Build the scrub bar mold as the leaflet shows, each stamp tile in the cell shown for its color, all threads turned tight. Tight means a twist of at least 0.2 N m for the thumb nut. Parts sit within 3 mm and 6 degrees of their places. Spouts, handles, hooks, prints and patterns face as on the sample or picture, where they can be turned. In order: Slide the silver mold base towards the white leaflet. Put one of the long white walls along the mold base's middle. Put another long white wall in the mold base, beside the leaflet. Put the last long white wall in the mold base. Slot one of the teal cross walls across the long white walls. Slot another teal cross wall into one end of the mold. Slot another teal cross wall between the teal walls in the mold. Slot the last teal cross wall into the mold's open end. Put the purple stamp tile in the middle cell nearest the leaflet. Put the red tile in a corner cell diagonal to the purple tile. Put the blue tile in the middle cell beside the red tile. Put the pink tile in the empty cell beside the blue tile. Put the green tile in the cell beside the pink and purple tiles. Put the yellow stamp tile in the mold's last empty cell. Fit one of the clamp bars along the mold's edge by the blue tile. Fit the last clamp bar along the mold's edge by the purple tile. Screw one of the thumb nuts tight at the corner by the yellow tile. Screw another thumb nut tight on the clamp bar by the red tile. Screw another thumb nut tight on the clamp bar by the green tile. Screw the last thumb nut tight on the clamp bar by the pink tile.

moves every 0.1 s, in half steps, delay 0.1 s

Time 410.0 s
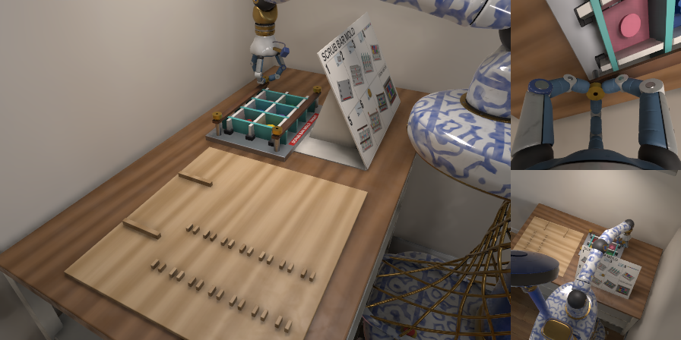C536 R506617528500600500400500494020t500482632i516509632m485509632e559532469

R502498500500602500500
R502498500500600500500
R500498500500600500500
R500498500500600502500
R500498500500600502500e493506489
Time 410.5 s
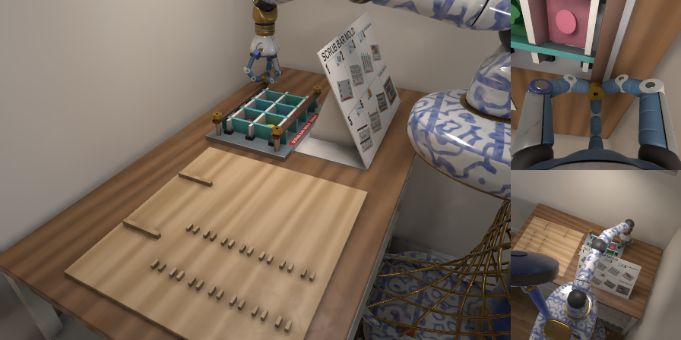C536 R506617528500600500439500579020t500482632i516509632m485509632e558534468

R500498498498602500500
R500498498498602500500t500505497m504494497
R500498500500600500500
R500498500500588500500t500503499i497498499m502497499
R500498500500568502500t500501500i500499500m500501500
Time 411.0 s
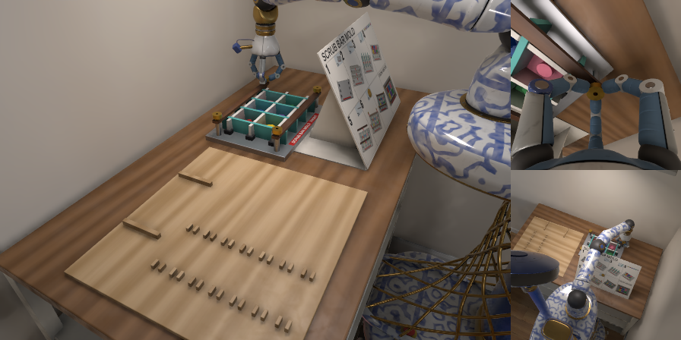C536 R506617528500600500531500595020t500482632i516509632m484509632e557536467

Rt500499500i501500500m500501500
R500498498500486500500t500498500i502501500m499501500e497504497
R500500500500446500500t500497499i502501499m498501499
R500500500502418500500
R500498500502404500500
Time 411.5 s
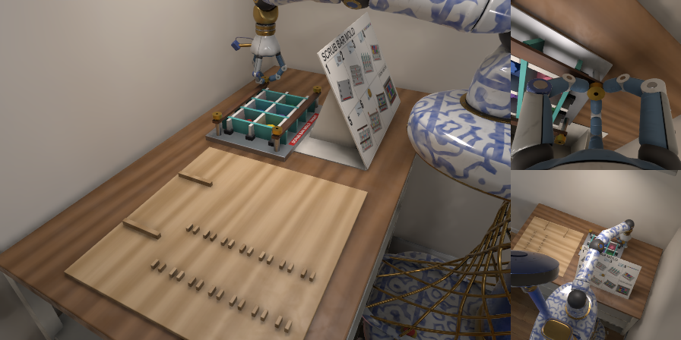C536 R506617528499600500540500591025t500480632i518511632m483511633e556536466

R500498500500400500500t500499500i501500500m499500500
R500500500500400500500
R500500500502400500500e501496504
R502500500502400500500t500500501i501501501m499500501
R502500500500400498500
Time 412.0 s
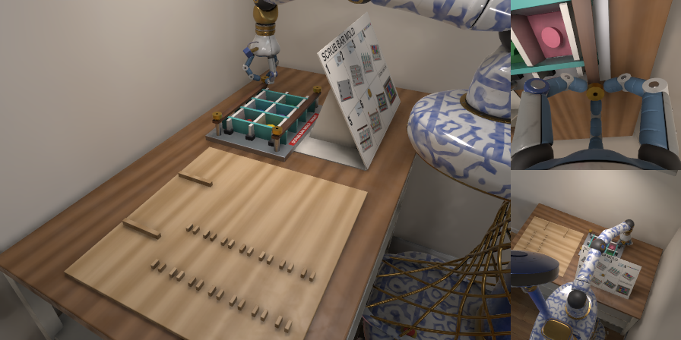C536 R506616528499600501449499586027t500478632i519510632m481511632e557533467

R500498502500400498500
R500500500500398500500e503498503
R500500498500400500500
R500500500502400500500
R500500502502400500500
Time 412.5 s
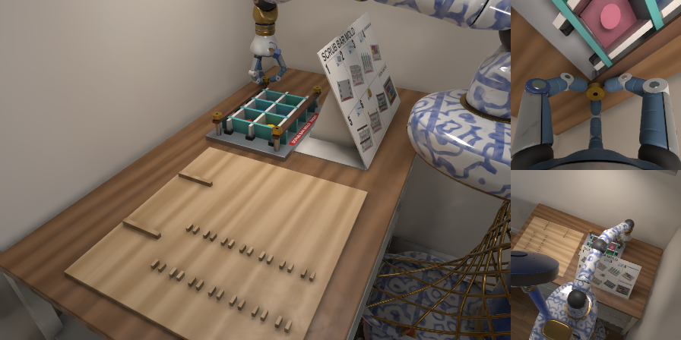C536 R506617528500600500400500507028t500478633i519511632m481511633e558532469

R500498500500400500500
R500498498500400500500
R500500500500400500500
R500500500500400500500e505498503
R500500500502400500500
